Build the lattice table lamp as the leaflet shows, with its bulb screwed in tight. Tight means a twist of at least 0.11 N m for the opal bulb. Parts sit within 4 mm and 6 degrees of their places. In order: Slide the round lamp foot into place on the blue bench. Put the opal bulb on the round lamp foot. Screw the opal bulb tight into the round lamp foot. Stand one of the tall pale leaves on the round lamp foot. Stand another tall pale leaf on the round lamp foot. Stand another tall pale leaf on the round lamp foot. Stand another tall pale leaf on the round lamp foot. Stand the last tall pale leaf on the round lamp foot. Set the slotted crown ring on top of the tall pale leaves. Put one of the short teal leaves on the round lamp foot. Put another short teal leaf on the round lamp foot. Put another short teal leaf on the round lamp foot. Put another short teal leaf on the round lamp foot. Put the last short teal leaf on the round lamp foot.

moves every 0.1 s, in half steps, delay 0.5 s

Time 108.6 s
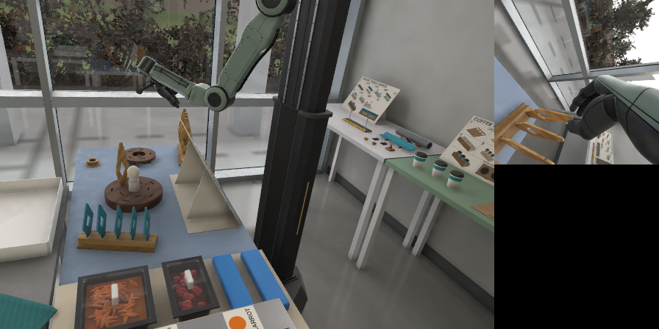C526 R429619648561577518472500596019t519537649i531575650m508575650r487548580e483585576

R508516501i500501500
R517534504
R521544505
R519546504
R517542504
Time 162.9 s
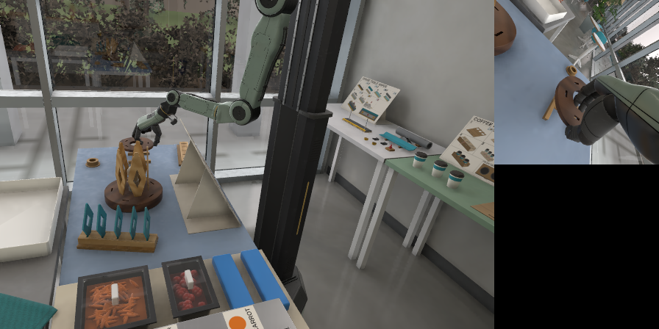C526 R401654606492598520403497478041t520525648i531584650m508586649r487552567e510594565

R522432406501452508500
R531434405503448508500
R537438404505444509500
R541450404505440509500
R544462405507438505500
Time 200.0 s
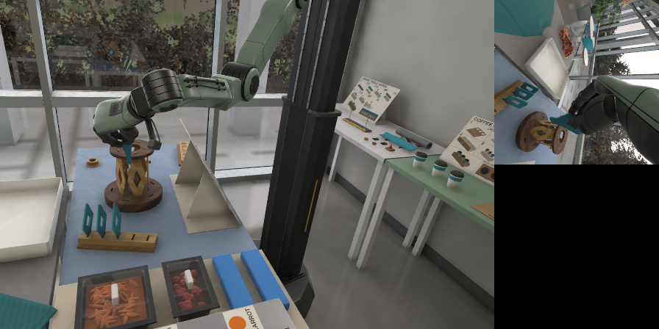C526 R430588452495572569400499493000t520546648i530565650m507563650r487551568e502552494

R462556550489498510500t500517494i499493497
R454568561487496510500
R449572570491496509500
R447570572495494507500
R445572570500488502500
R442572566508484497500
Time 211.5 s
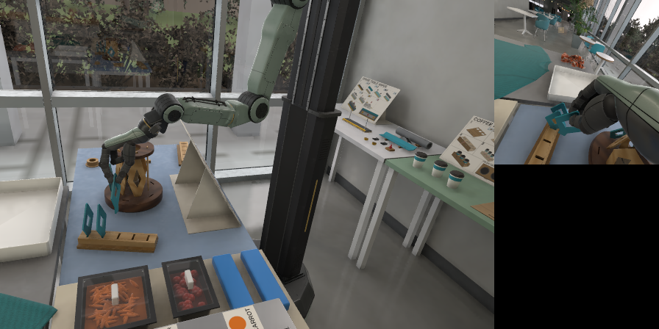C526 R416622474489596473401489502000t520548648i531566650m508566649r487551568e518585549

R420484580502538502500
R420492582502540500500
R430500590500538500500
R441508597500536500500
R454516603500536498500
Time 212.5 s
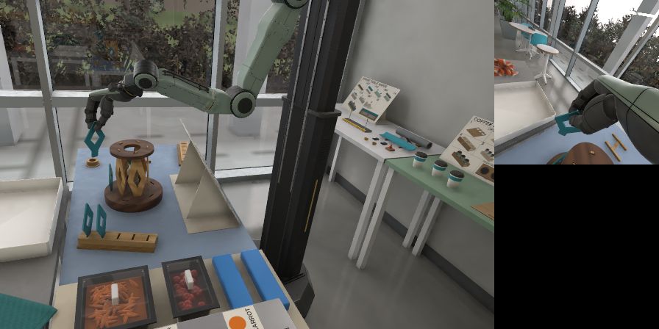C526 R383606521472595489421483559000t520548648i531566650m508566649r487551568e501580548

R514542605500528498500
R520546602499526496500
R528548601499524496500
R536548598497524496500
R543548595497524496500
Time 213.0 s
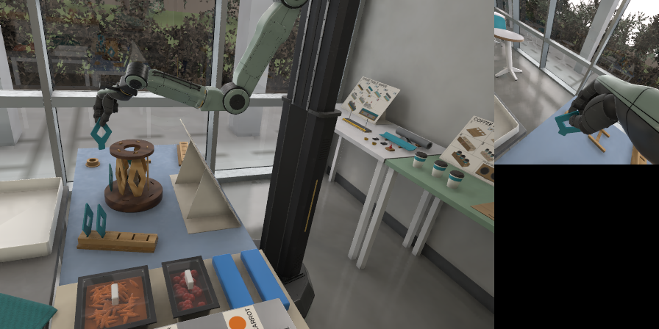C526 R379615552472596495440486579000t520548648i531566650m508566649r487551568e499580555

R547550591497522496500
R550548586497522496500
R551546578499522496500
R540534559499516496500
R527522539500510498500
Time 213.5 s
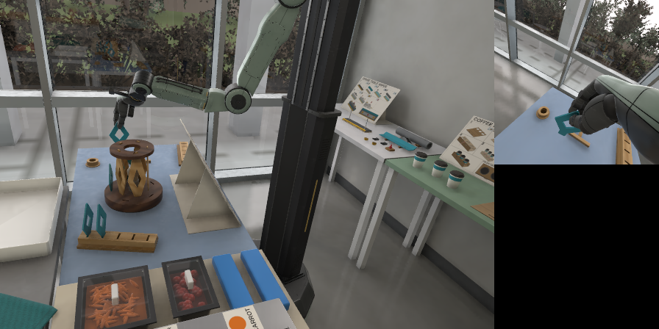C526 R385627578474597499459490590000t520548648i531566650m508566649r487551568e502582561

R515510518500506498500
hold
hold
hold
B497500500
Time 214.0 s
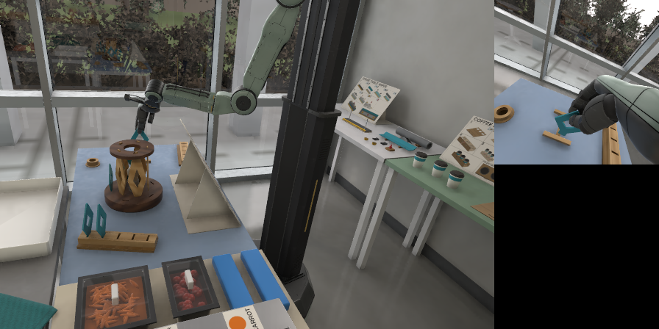C526 R399639601477597501477494597000t520548648i531566650m508566649r487551568e509584566

R500500500t501516494i498491497r500501499 B489500500
B477500500
R505498503500500502500 B465500500
B456500500
B450500500
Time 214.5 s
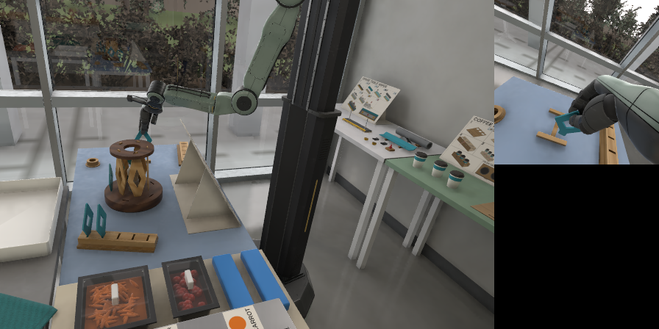C526 R400640602478598501479494598000t520548648i531566650m508566649r487551568e509584566

B446500501
B446500501
B449500500
B455500500
B463500500
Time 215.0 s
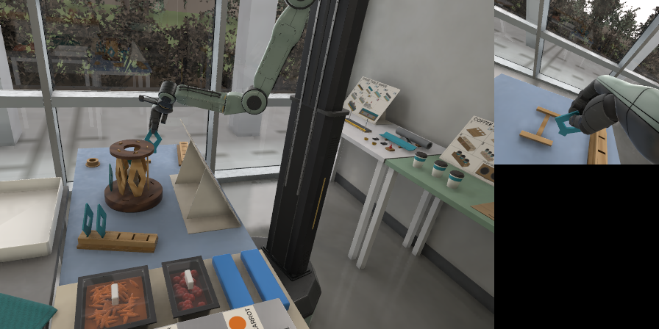C526 R415641612478598501479494598000t519548648i530565650m508566649r487552567e526584577

B473500500
B485500500
hold
hold
hold
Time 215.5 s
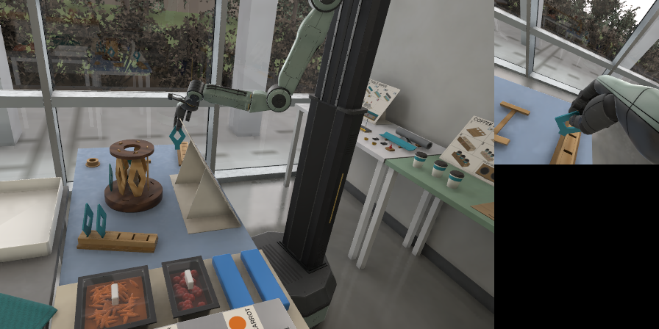C526 R438640627477597501479494598000t519548648i530565650m508566649r487552567e549584591

hold
hold
hold
hold
R498500498
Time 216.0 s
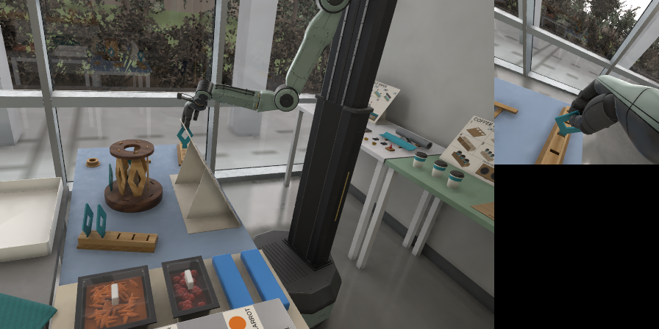C526 R442641629478597501479494598000t519548648i530565650m508566649r487552567e552584593

hold
hold
R506506503501502504500
R508512503501502506500
R506514501
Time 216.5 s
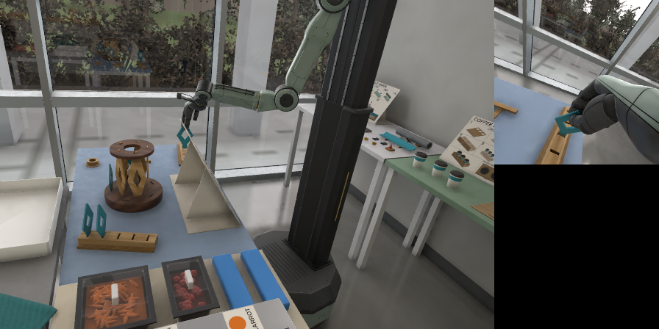C526 R443641629478597501479494598000t519548648i530565650m508566649r487552567e552584593

R502514500
R500514500
R500512500
hold
hold
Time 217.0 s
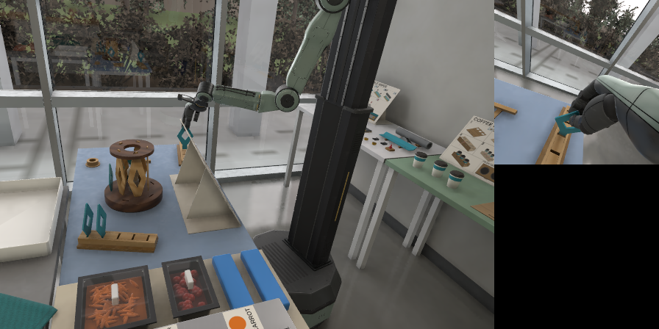C526 R443642630475597502480493598000t519548648i530565650m508566649r487552567e554585593

hold
R500514500
R500524500
R500516500
R500504500
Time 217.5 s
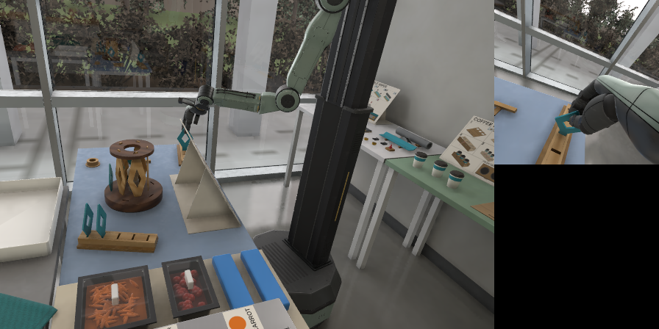C526 R443645630475597502480493598000t519548648i530565650m508566649r487552567e553585593

hold
hold
Rt501508497i499495498m500496498
Rt501500500i500499500m500499500
Rt500499500i500501500m500501500
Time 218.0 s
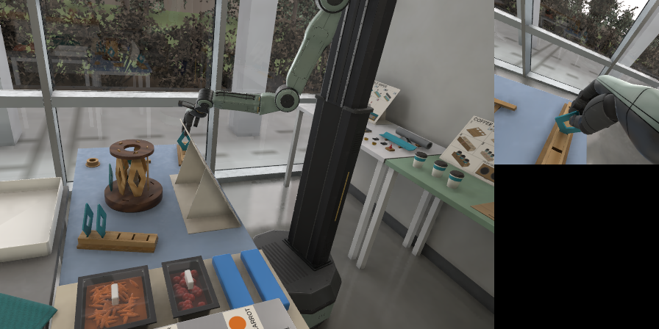C526 R444648630475597502480493598000t519548648i530565650m508566649r487552567e553584593

hold
Rt500500499i500501500m500502500
Ri500502500
Rt500496500i500506500m500505500r500500501
Rt500492501i500507500m500507500r500498506
Rt500493501m500506500r500496508
Rr500497508
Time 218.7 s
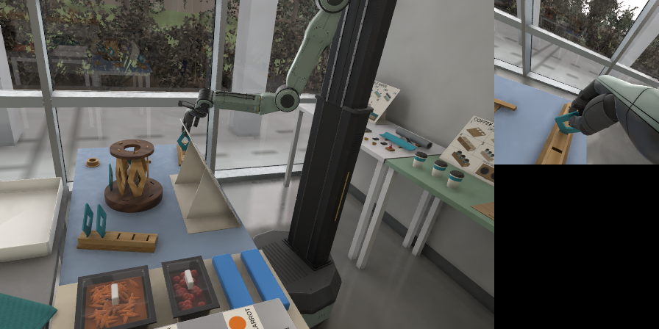C526 R444648630475597502480493598002t520545648i530567650m508567649r487552567e553584593

Rr500499507
hold
R510496503
R527490508r500500501
R540486511r500500501
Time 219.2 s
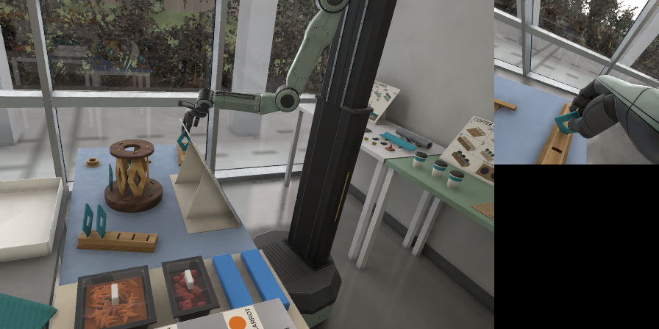C526 R444648630475597502480493598016t520539649i530574650m508574649r487548573e553584593

R544484510
R533480508498500502500
R517476506497502506500
R503460508493504511500
R495438511491506519500
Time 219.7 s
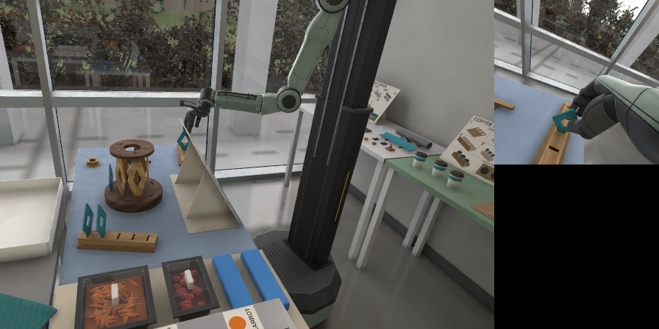C526 R447647631475597502480493598017t520538649i531574650m508575649r487548579e559586593

R496416513487506526500
R499402510488504528500
R501392504490502530500
R502392498492502529500
R503392495492500529500
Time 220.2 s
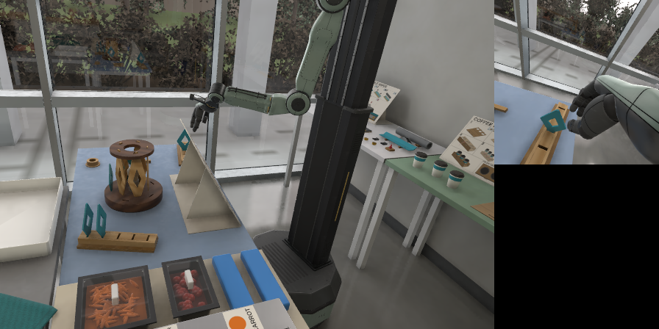C526 R453638633468595499482495598017t520538649i531574650m508575649r487548580e567587593

R505392495494500527500
R507390495496500527500
R507392495496498527500
R508394499496498527500
R510394501496498527500
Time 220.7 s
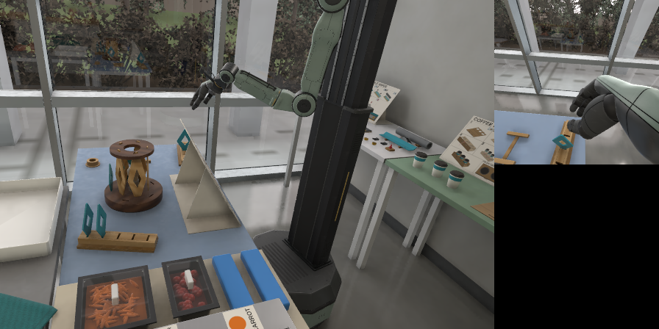C526 R452612634446584492486501599017t520538649i531574650m508575649r487548580e572587593

R512394500498498529500
R514398500500498526500
R514414500499498522500
R512438500500498516500
R506464501499498510500
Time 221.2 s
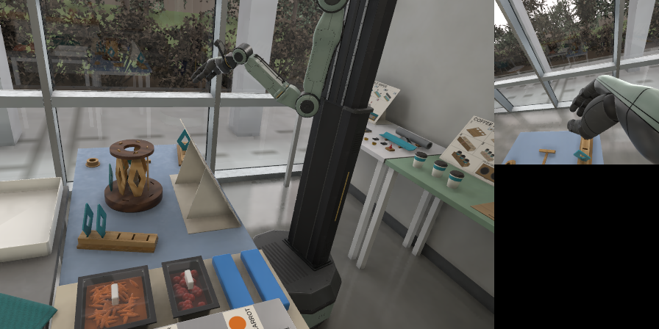C526 R453578633425564487484502599017t520538649i531574650m508575649r487548580e576588592

R502486500
R500498500
hold
hold
R500502500
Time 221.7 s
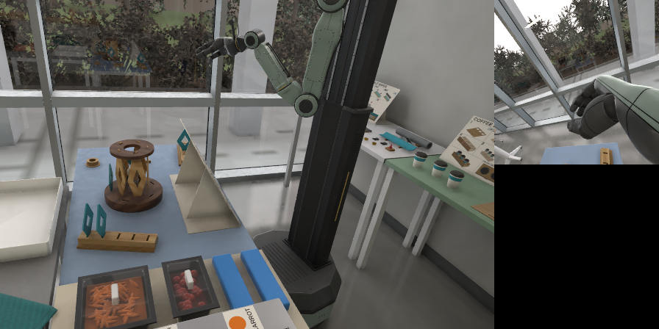C526 R457554633414548485483499598017t520538649i531574650m508575649r487548580e575588593

R500508500e502506500
R500516500e500516500
R500522500e500524500
R500526500e500530500
R500534500e500536500
R500542500e502540500
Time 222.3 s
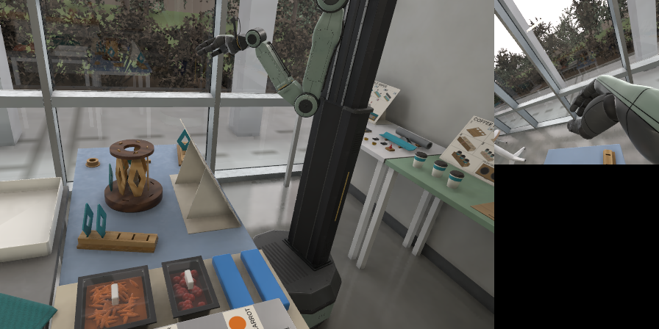C526 R457554633413547485482499598017t520538649i531574650m508575649r487548580e575588593

R500548498e506540497
R500548498e508540497
R500544500e504540499
R500540500e500540500
R500538500e500540500
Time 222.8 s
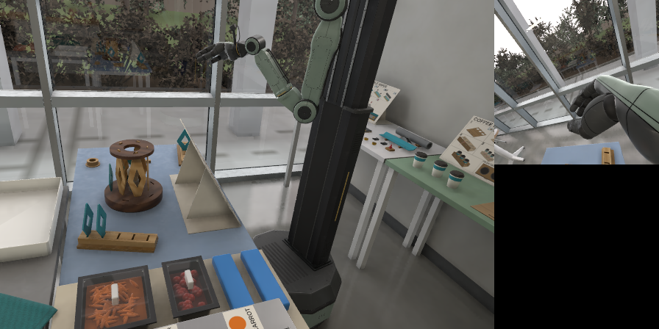C526 R457561633413547485482499598017t520538649i531574650m508575649r487548580e575594593

R500538500e500540500
R500540500e500540500
R500538500e498540500
R500540500e500540500
R500538500e500540500
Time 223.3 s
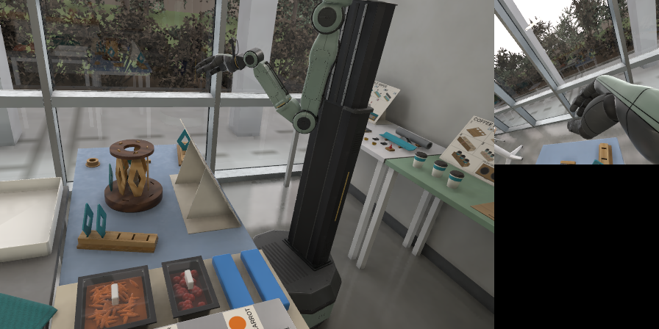C526 R457575633413547485482499598017t520538649i531574650m508575649r487548580e576608592

R500536500e498540500
R500540500e500540500
R500540500e502540500
R500538500e500540500
R500538500e500540500
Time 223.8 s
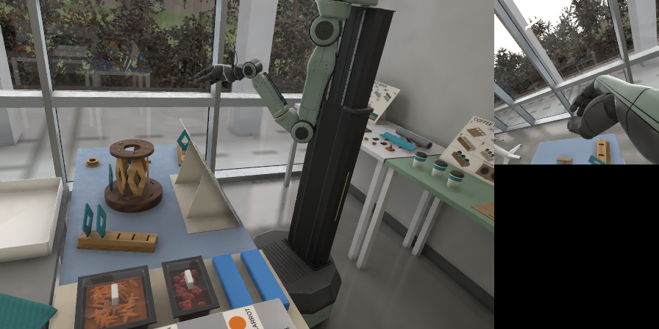C526 R457585633413547485482499598017t520538649i531574650m508575649r487548580e576617592

R500538500e500540500
R500536500e498540500
R500540500e500540500
R500540500e502540500
R500540500e502538500
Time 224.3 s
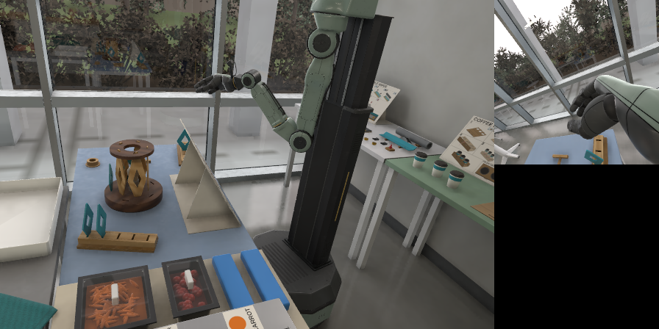C526 R457597633413547485482499598017t520538649i531574650m508575649r487548580e576630592

R500538500e500538500
R500536500e498540500
R500536500e498540500
R500538500e500540500
R500542500e502540500
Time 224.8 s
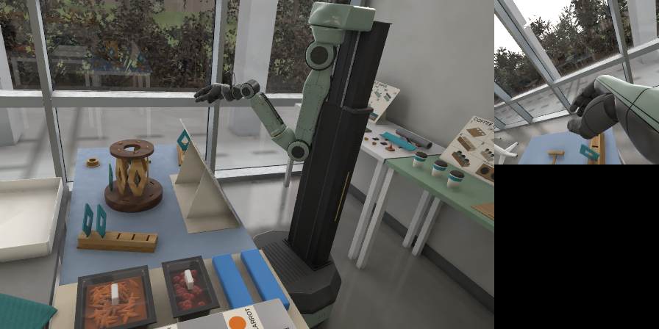C526 R457607633413547485482499598017t520538649i531574650m508575649r487548580e576639592

R500540500e500540500
R500538500e500540500
R500538500e500540500
R500538500e500540500
R500540500e502540500
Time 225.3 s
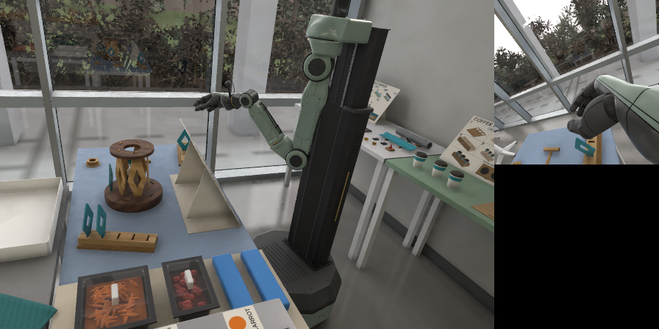C526 R457619633413547485482499598017t520538649i531574650m508575649r487548580e576652592

R500538500e500540500
R500532500e496540501
R500524500e490538503
R500518498e494526501
R500510498e500512500
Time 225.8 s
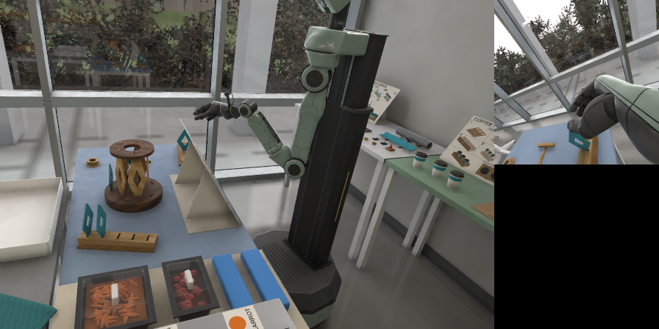C526 R457629633413547485482499598017t520538649i531574650m508575649r487548580e576661592

Re502502500
hold
hold
R490516503496500499500t500499500i500501500
R480532505494498499500
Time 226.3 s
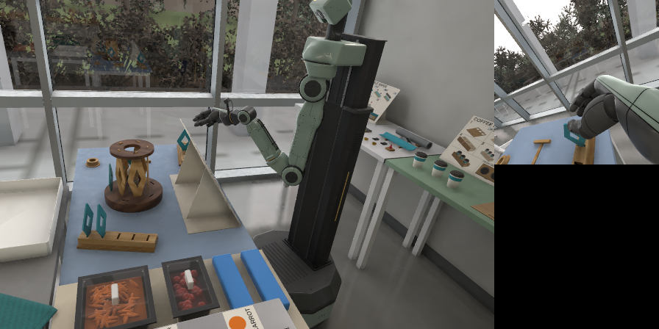C526 R457636633413547485482499598017t520538649i531574650m508575649r487548580e575671593

R476538501496498499500
R477540497
R479538493
R479536493
R481532496
R488524498
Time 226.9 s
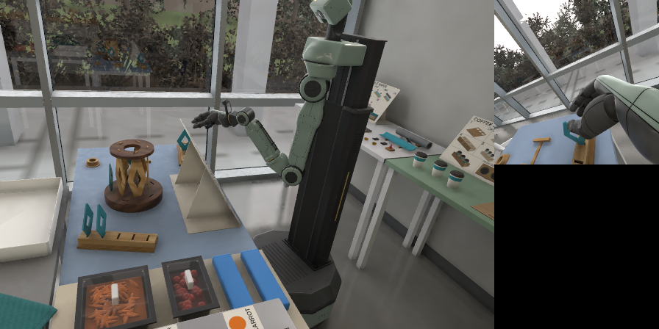C526 R454641633414547482481502598019t520537649i531575650m508575649r487548580e575671593

R494512497
R498504498
hold
hold
Rt500502500i500498500m500499500
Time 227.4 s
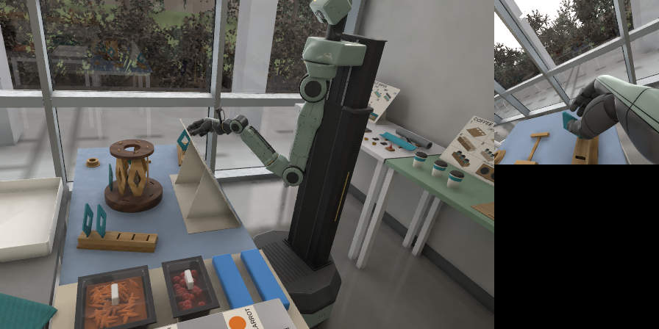C526 R448650632414547482481503598019t520537649i531575650m508575649r487548580e576671592

Rt500505500i500495500m500496500
Rt500505500i500495500
Rt500505500i500494500m500496500
Rt500505500i500494500m500496500
Rt500504500i500494500m500496501
Rt500505500i500494500m500496501
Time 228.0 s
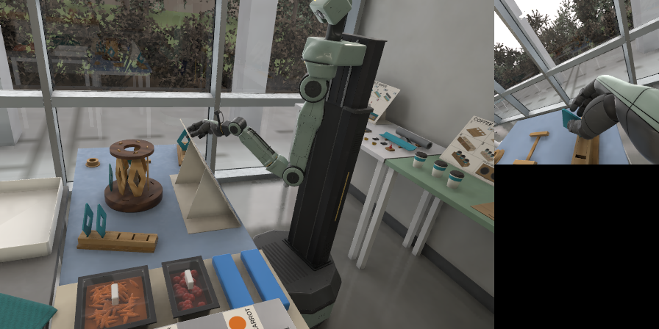C526 R447651632414547482481503598017t520538649i531574650m508574649r487548580e576671592

Rt500503500m500495500
Rt500501499i500498499m500499499
Rt500508497i499495498m500497498r500500499
Rt501516494i498492497m499494497r500500496
Rt502521492i497490496m499492496
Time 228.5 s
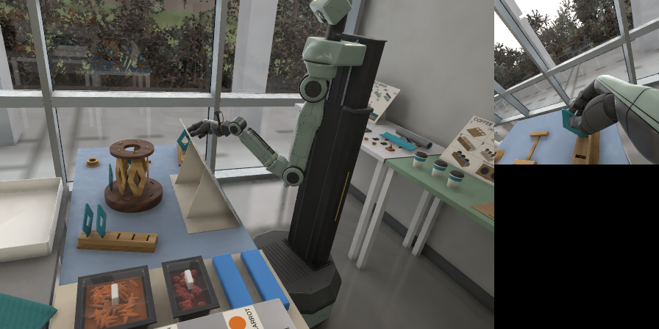C526 R447651632414547482481503598003t520545649i531566651m508568650r487548580e576671592

R500496500r500500496
R500482502t502519493r500500497
R500466502i498490496r500500497
R500462502r500500497
R500466500r500501497
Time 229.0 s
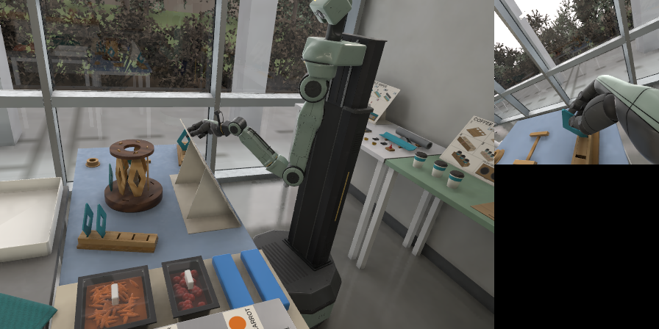C526 R447651632414547482481503598000t519546648i531564650m508565649r487548576e576671592

R500480500
Rr500501497
hold
hold
R490496483502486502500r500501498
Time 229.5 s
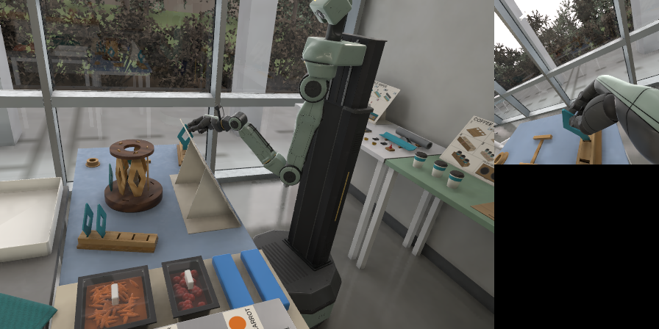C526 R447644632414547482481503598000t519546648i530564650m508565649r487549572e571671594

R479492465502470502500
R469490450504456501500
R461488437508446503500
R458492431509442505500
R456498429506442503500
R456506429506440501500
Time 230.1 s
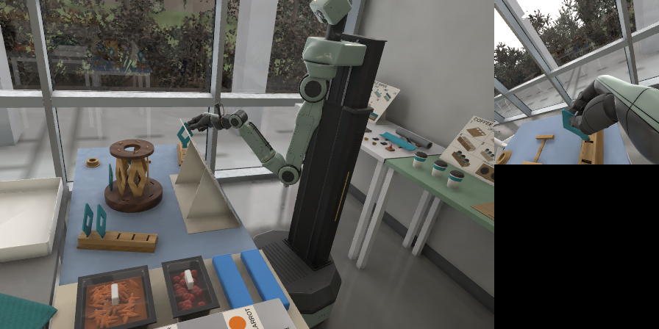C526 R446643630414547479477502597000t519546648i530564650m508565649r487550569e570671594

R456512427506438501500
R460514427504436501500
R464516428504436499500
R470512431502436498500
R477508433500436498500
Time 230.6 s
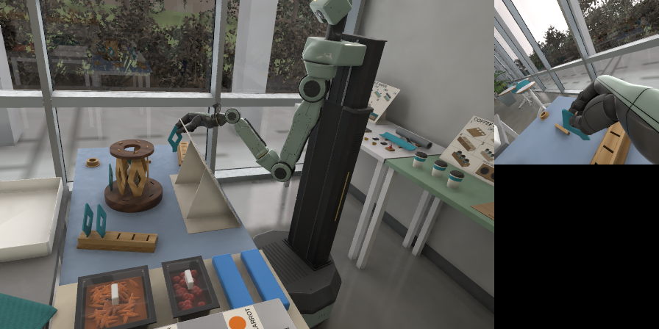C526 R435641609436549440430495571000t519546648i530564650m508565649r487551567e558668599

R483500434498438502500
R487492437497438505500
R490486439495440505500
R492482439493442505500
R491486435494446503500
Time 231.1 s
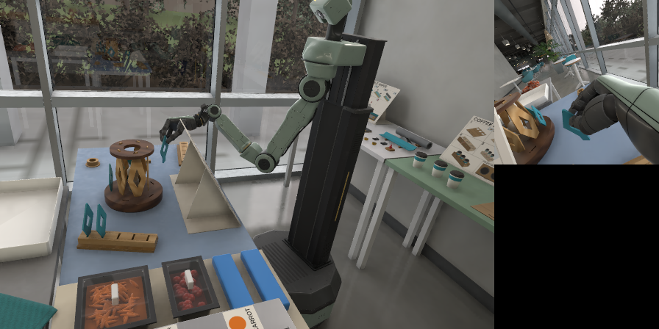C526 R428645590476551418403493524000t519546648i530564650m508565649r487551567e542663606

R492494428500454500500
R492498424502458498500
R496500428501462496500
R499500432503468494500
R492502445503480495500
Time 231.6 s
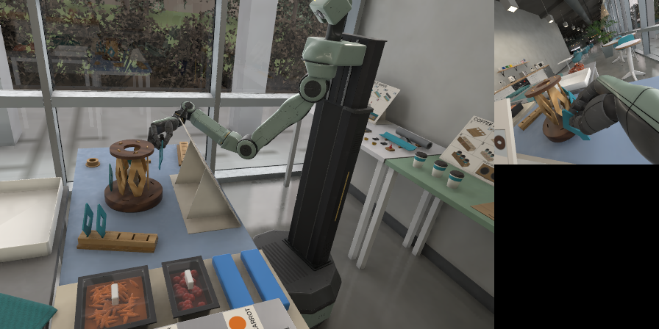C526 R426643573524548416406489467000t519546648i530564650m508565649r487551567e518649610

R484502460502490500500t503519493m500494497r500501500
R489504479
R495502495
hold
R500498500
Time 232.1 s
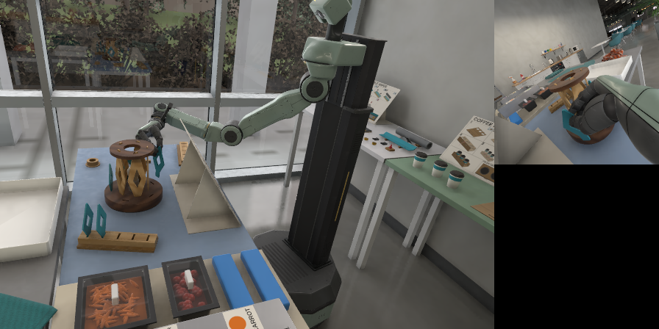C526 R426642552558546433427492432000t519546648i530564650m508565649r487551567e497629601

hold
R495502493
R488504485502502498500
R490506487
R497512494
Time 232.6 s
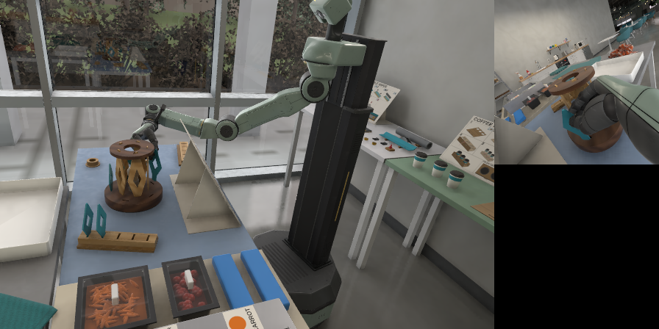C526 R424643548560546435429493430000t519547648i530564650m508565649r487551567e495627600

R500514498
R500512500
R500508500
hold
hold
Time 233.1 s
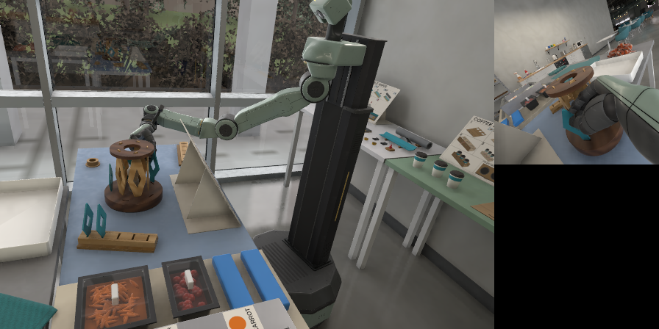C526 R422644546560546435428494430000t519547648i530564650m508565649r487551567e493625599

hold
R497508496502500498500
R495516495505500495500
R495518495505500495500
R497518496504500497500
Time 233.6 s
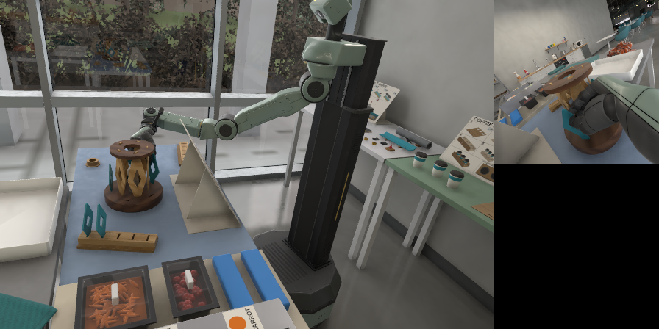C526 R422646546560546434428494430000t519547648i530564650m508565649r487551567e494625599

R500512498
hold
hold
Rt503514495i498492496m499495498
Rt501505499i499497499m500498500
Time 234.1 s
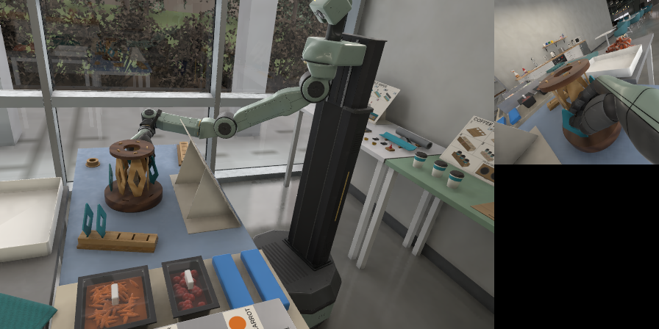C526 R421650545561546436428498430000t519547648i530564650m508565649r487551567e492623598

Rt500499500i500501500m500501500
hold
Rt500499500i500501500
Ri500501500m500501500
Rt500498500i500503500m500504500
Rt500497500m500504500
Rm500504500
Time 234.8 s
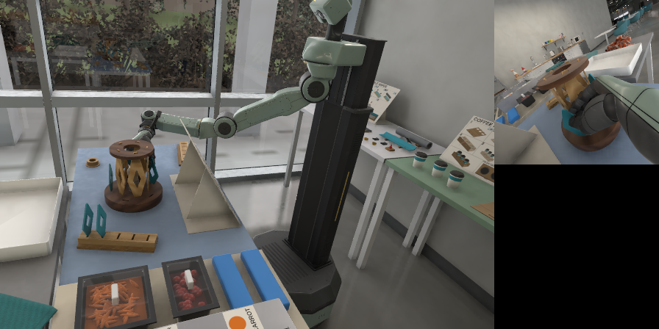C526 R421651545561547436428498430002t519545649i531565650m508566650r487551567e492623598

Rt500500499m500504500
R496500503t500501500
R485490512
R473480524m500503501
R474474528
